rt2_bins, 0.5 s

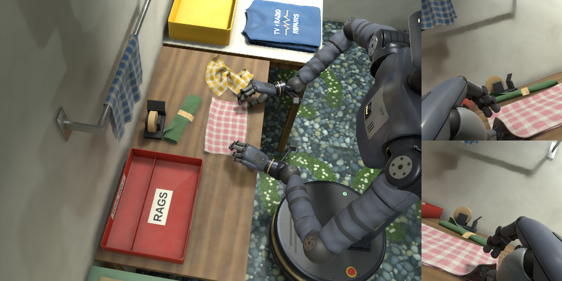R 488 -262 812, 69 38 -62, 68 -4 73, 20, tips 15 29 124, 24 64 126, 6 65 126, -10 40 65, -21 39 58. L 501 -42 813, 64 -46 -62, -68 4 -73, 21, tips 15 -29 124, 23 -64 126, 6 -65 125, -10 -40 65, -22 -40 58. Base. Camera 554 766 2099, 3 -54 -84, -99 -11 3

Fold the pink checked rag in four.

0 124 128 129 128 128 128 196 128 128 128 128 128 128 128 128 128 128 128 129 128 128 128 123 128 128 128 128 128 195 128 128 128 128 128 128 128 128 128 128 128 128 129 129 129 128 128 128
